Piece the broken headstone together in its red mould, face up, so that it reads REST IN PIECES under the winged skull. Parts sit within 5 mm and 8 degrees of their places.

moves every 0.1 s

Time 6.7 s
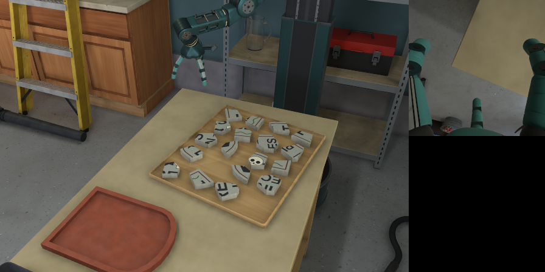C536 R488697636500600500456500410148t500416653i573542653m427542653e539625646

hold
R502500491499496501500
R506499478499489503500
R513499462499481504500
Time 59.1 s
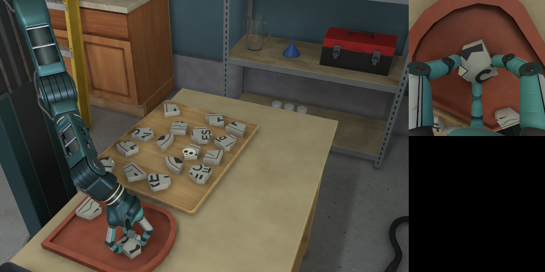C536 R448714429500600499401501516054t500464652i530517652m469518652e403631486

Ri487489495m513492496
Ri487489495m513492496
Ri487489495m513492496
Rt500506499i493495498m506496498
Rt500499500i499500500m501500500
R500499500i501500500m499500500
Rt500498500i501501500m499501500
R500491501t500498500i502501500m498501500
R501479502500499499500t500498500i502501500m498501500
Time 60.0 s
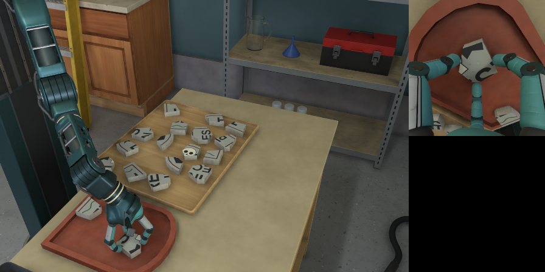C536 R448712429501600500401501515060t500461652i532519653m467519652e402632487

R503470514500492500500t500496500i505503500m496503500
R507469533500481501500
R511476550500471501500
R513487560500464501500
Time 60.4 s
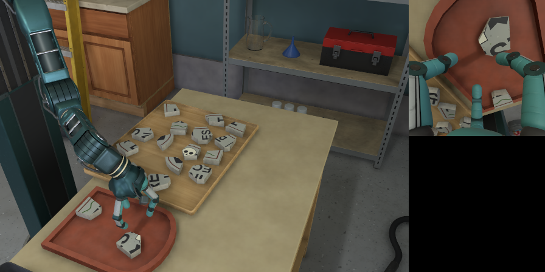C536 R452701444500600499401500485068t500457652i537521653m464521652e400642497

R515496565501461501500
R515500566501459501500
R515501565501459500500
R514503563501459500500
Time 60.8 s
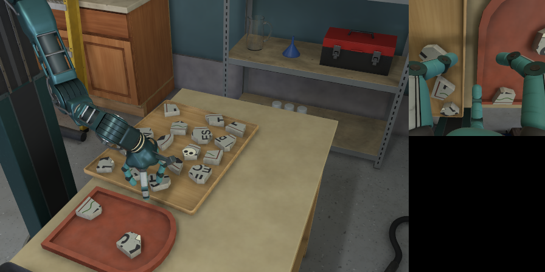C536 R457700471500600499425499434068t500457652i537521653m463521652e401648508

R513506557501462500500
R512511549501467500500
R509515536501475500500
R505516522501485500500
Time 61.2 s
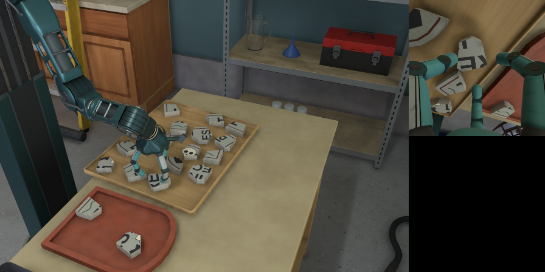C536 R462705489500600499460499409068t500457652i537521653m463521652e404650516

R502512511501493500500
R501506504
hold
hold
R500500500
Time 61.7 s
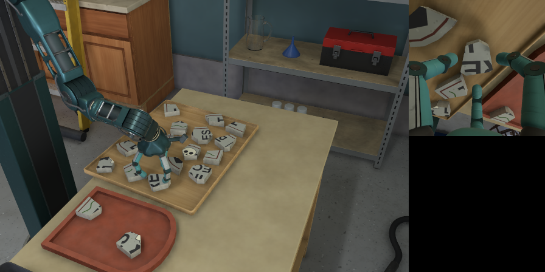C536 R462707490500600500463500407068t500457652i537521653m463521652e405650516

R500504500t500502500i497498499m503498500
R500509500t500506499i492496498m507496499
R500513499t500501500i499500500m501500500
R500514499m498501500
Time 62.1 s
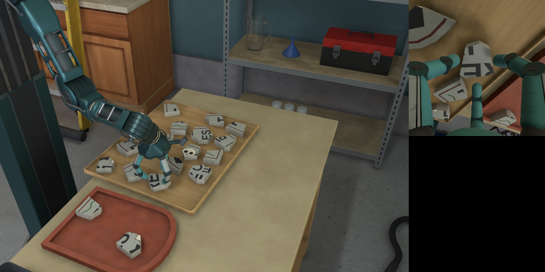C536 R462711490500600500463500407059t500461652i532519652m468519652e405650516

R500512500
R500509500
R500506500
hold
